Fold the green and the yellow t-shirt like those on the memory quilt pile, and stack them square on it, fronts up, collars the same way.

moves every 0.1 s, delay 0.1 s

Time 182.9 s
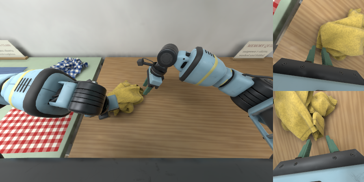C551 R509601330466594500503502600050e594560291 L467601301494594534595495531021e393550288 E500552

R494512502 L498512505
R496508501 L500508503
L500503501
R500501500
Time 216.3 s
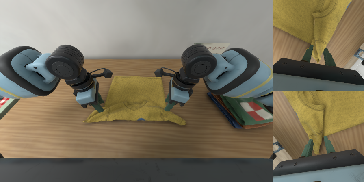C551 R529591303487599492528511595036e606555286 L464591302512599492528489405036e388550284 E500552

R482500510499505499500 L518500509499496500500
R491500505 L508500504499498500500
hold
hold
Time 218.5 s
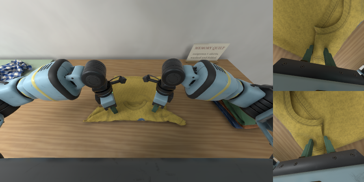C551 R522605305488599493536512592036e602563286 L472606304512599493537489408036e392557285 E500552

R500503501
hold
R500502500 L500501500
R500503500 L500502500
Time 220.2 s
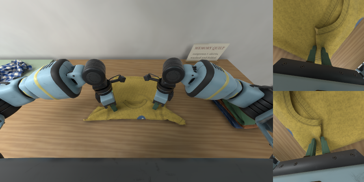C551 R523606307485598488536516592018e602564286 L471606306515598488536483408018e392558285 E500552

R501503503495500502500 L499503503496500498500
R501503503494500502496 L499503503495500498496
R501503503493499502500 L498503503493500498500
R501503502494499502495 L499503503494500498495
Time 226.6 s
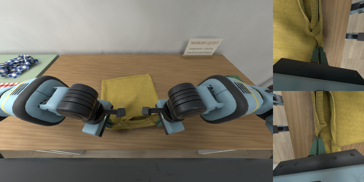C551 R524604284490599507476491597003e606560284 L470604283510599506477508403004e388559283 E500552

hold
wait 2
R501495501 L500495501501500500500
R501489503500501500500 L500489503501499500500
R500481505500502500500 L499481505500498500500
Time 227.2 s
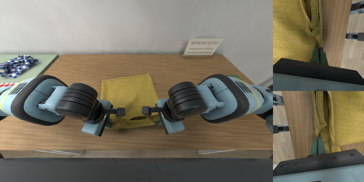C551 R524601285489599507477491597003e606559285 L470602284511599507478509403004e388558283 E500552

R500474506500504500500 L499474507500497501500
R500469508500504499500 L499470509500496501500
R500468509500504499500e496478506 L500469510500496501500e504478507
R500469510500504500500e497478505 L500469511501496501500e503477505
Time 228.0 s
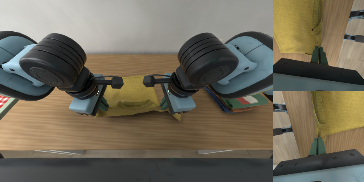C551 R524578293490599511486488598003e604545288 L470578293509599511486512402004e391544286 E500552

R500471517507500501500e501472498 L500471517507500499500
R500471518507500501500 L500471518507500499500e501479499
R500471519507500501500 L500472519507500500500e498472497
R500472520507499501500 L500472520507500500500e498475497
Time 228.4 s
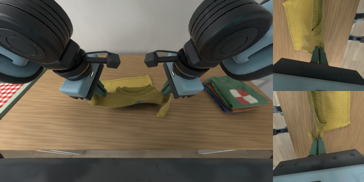C551 R524563301489597522486477596003e604532288 L470563301511597522486524404004e391532286 E500552

R500472520507499501500 L500471520507500499500
R501472522507500501500 L500472521507501499500
R501473523507500500500 L500473522507501499500
R500473524507500500500e500479496 L500473523507500499500
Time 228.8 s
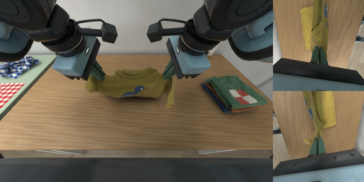C551 R524552311488594531485467593003e603527288 L470552311512594532485533407004e392527286 E500552

R500473524507500501500e501477494 L499473524508500499500
R501474524507500501500e499484496 L500474524507500499500
R500477523506500501500 L500476523507500499500
R500483519505500501500 L500483518505500500500e504491500
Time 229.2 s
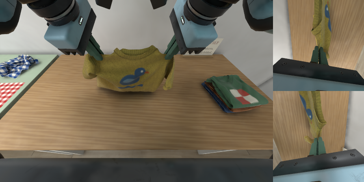C551 R524540321486591540486458590003e602519286 L470539321514590541486543411004e394522286 E500552

R501489512 L500489511503500500500e501493499
R501495505502500500500 L500495505502500500500e500496499
hold
hold
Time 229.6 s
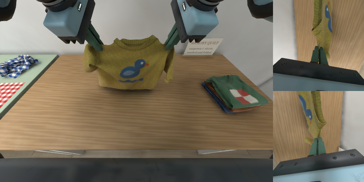C551 R524537324486589543486455588003e602518286 L470537324514589544486545412004e394520286 E500552

hold
hold
hold
hold
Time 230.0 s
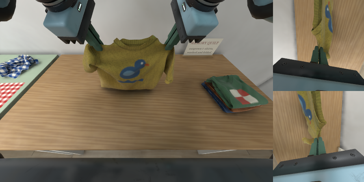C551 R524537324486589543486455588003e602518286 L470537324514589544486545412004e394520286 E500552

hold
hold
hold
hold
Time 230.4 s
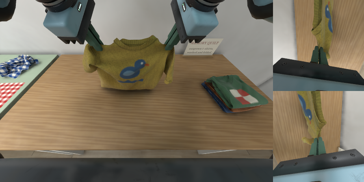C551 R524537324486589543486455588003e602518286 L470537324514589544486545412004e394520286 E500552

hold
hold
hold
hold
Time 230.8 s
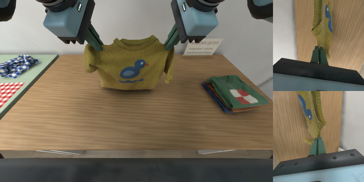C551 R524537324486589543486455588003e602518286 L470537324514589544486545412004e394520286 E500552

hold
hold
hold
hold
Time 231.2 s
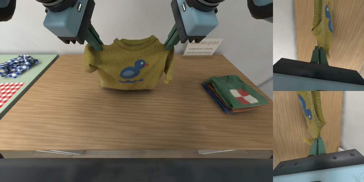C551 R524537324486589543486455588003e602518286 L470537324514589544486545412004e394520286 E500552

hold
hold
hold
hold
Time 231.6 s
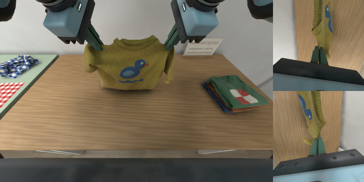C551 R524537324486589543486455588003e602518286 L470537324514589544486545412004e394520286 E500552

hold
hold
hold
hold
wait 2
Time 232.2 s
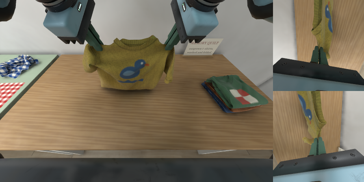C551 R524537324486589543486455588003e602518286 L470537324514589544486545412004e394520286 E500552

hold
R500499501 L500499501
R500495503501500500500 L500495503501500500500
R500489505503500500500 L500490505503500500500
R500481509506500500500 L500481510506500500500
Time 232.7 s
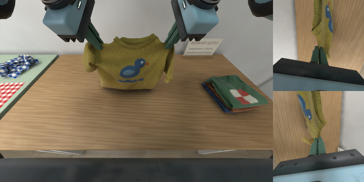C551 R524536325485589544486454588003e602518286 L470535325514588544486546412004e394520286 E500552

R500475514508501499500 L499474515508500500500
R500472518509501499500 L499472518509500500500
R500471520510500500500 L500472520510500500500
R500473522510500500500 L500474522510500500500
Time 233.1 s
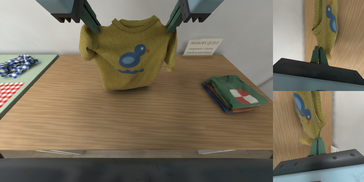C551 R524523333486582556486443581003e599513286 L470523333514582556486557419004e397515286 E500552

R500476523510500500500 L500476523510499500500
R500480524511500500500 L500479524511499500500
R501483524511500500500 L500482525510500500500
R501485525510500500500e497495499 L500485526509500500500e503496500
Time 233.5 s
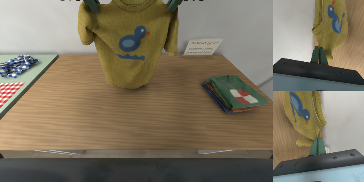C551 R524514343486572567486431571003e597511286 L470514343514573567486568428004e399513286 E500552

R500486527509501500500 L500487528509500500500e502498500
R500487529508501500500 L500487529509500500500e505499502
R500489531508500500500 L500489531509500500500e505501503
R501491533509500500500 L500490533509500500500
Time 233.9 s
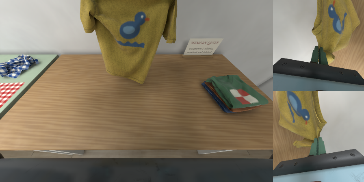C551 R524509354487565575486424563003e595509286 L470509354514565575486576436004e401512287 E500552

R501492533509500500500 L500492533509500500500
R500495533508500500500 L500495532509500500500
R500496532508500500500 L500496532508500500500
R500498532508500500500 L500498532508500500500
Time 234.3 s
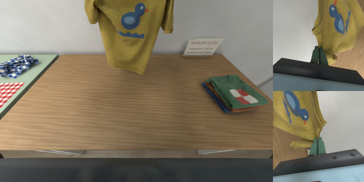C551 R524506368486555582486417554003e591511288 L470506368514555582486583446004e404513289 E500552

R501500531508500500500 L500500532508500499500
R501501531508500500500 L500500532508500499500
R500501531508500500500 L500501532508500500500
R500503532507500500500 L500502531508500500500e509505505
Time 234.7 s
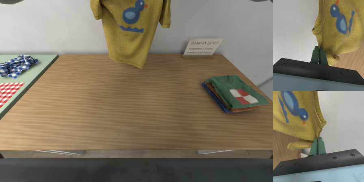C551 R524505382486546588486411544003e588514291 L470505382514546588486589456004e408516291 E500552

R500504532507500500500 L500503531508500500500e510505505
R500505530507501500500e488505505 L500504530507500500500e513506506
R500506528507501500500 L500506528506500499500e512507506
R501504521506500500500 L500505521505500499500
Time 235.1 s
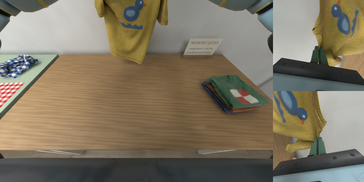C551 R524507397487535593486407533003e581517294 L470507397514536592486593466004e415519294 E500552

R500504513 L500504513504500500500
R501501506 L500501506
R500501501501500500500
hold
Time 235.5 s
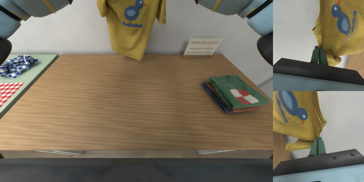C551 R524508400486533594486406531003e579518295 L470508400514533593486594469004e416520295 E500552

hold
hold
hold
hold
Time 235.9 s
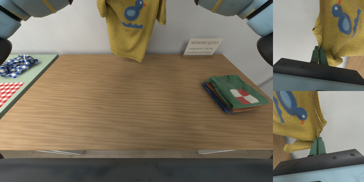C551 R524508400486532594486406530003e579518295 L470508400514533593486594469004e416520295 E500552

R500504498499500500500 L500505499
R500510496498500500500 L500511497499499500500
R500518493497500500500 L500518493497499500500
R500523489496500500500 L500524489496500500500
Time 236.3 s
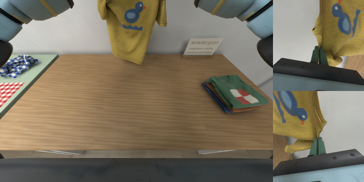C551 R524511399486534593486406532003e580519295 L470511399513534593486594468004e415521295 E500552

R500526485495500500500 L500527485495500500500
R500526483494500501500 L499527483494500500500
R500525480493500500500 L500524480493500500500
R500523477492500500500e514503496 L500523477491500500500
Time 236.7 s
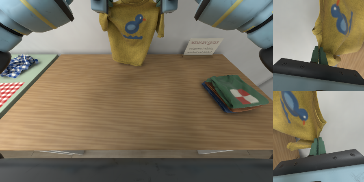C551 R524523391486543589486410541003e587524294 L470524391514542590486590459004e408527294 E500552

R500522475491500500500e511500497 L500522474491500500500
R500521474490501500500 L500522473491500500500
R500523473490501500500 L500523474490499501500
R500522474491500500500 L500522475490499501500
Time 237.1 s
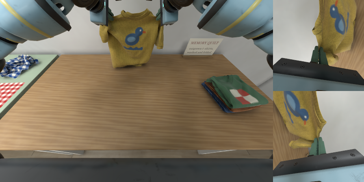C551 R524532381486553584487415552003e591525293 L470532381513552584487585449004e404529293 E500552

R501522475490500499500 L500522475490500501500e492501497
R500522475490501499500 L500522475490500501500e493501497
R499522474490501499500 L499522474490499501500e493502497
R500522474490501499500 L500523474490499501500
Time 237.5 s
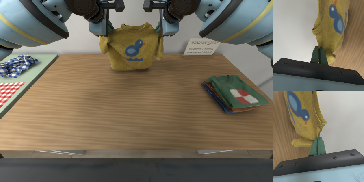C551 R524542370487564576486423563003e595527292 L470542370512564576486577437004e401530291 E500552

R500521475491501499500 L500522474491499501500
R500522474491501499500 L500523474490499501500
R500523475490500499500e506502498 L500523475490499500500
R500523475490500500500 L500522475490500500500
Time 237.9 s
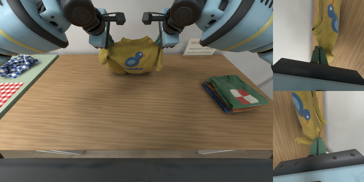C551 R524553357489575565486434574003e598530291 L470553357511575565487566426004e398533290 E500552

R500522475490501500500 L500522475490500501500
R500523474490501499500 L500523475490499501500
R500523475490500499500 L500523475490499501500
R500523476490500499500 L500523475491500501500
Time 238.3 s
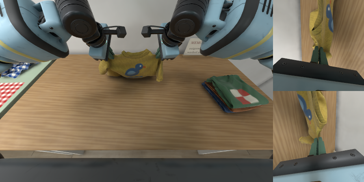C551 R524562346490584553486446583003e600532290 L470563346510584554487554417004e396536290 E500552

R500523475490500499500 L500524475490500500500e497504498
R500523475491500500500 L500523475490500500500e497504498
R500523476491500500500 L500522476491500501500
R500524476490500499500 L499524476490500501500
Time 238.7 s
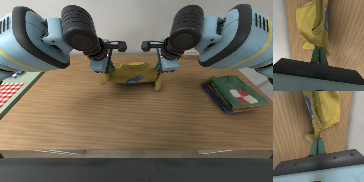C551 R523573336490591541486458590003e602537290 L470573336509590542487543411004e394539289 E500552

R500524476490501499500 L499524477490500500500
R500524476491501500500 L500524477490500500500
R500525477491500500500 L500525477491500501500
R501525479491500500500 L500525478492500501500
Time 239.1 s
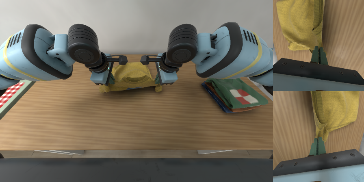C551 R523584325491596528487471595003e603542289 L470584326509595528487529405004e393544288 E500552

R500526480492500500500 L500525479492500500500
R500526479492500500500e503509498 L500526480492500500500
R500525478492500500500e502510498 L500526479492500500500
R500523478492500500500 L500524478492500500500
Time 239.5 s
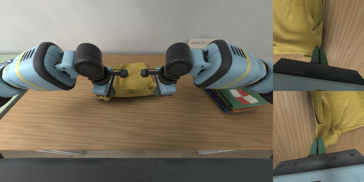C551 R524595316491598517487482598003e604547288 L471595316509598517486518403004e392550287 E500552

R500521477492500500500 L500521477491500500500
R500519477492499500500 L500518477491500500500
R500513482494500500500 L500513482494500500500
R500508488496500499500 L500508488496500500500
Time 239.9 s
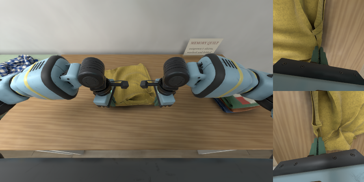C551 R523603307491599506486493599003e604552287 L471603307509599506487507401004e391555286 E500552

R500504494 L500504494
R500501498499500500500
hold
hold
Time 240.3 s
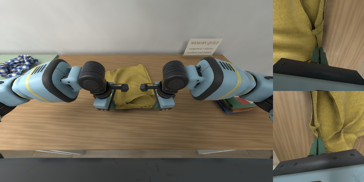C551 R523603305491600504486495599003e604553287 L471604306509599504487506401004e391556285 E500552

hold
L500500502497496500510
L500500504494493501516e503498503
L500500505493495501500e505497504
L500500505495498500510e504498503
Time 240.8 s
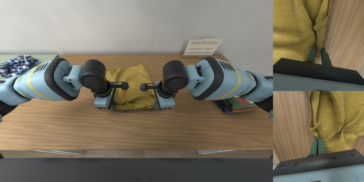C551 R523603305491600504486495599003e604553287 L471604307508600499493500400020e393555286 E500552

R500500500 L500500505497500500500
L500500505497500500510
L500500506
L500500506500500500510
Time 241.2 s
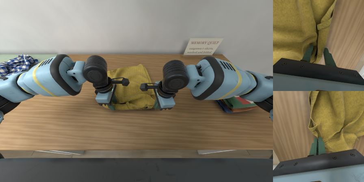C551 R523603305491600504486495599003e604553287 L470604309508599494493494400040e394555287 E500552

L500500505
L500499506500500500506
L500497505
L500495503
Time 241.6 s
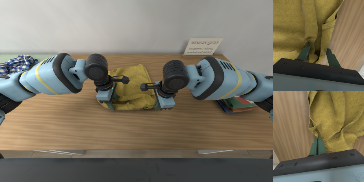C551 R523603305491600504486495599003e604553287 L470604311508599494493494400056e394554288 E500552

L500492502501500500500
L500489501502500500500
L500492500
hold
